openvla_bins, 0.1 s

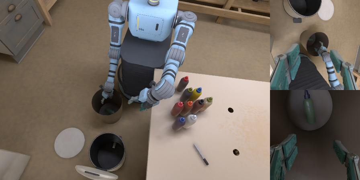R -250 81 1367, -25 49 83, -61 59 -53, 75. L 9 74 808, -47 33 82, -85 -41 -32, 63. Camera 1498, 4 -48 -88

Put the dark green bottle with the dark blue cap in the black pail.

128 122 119 128 128 128 159 128 128 128 128 128 128 134
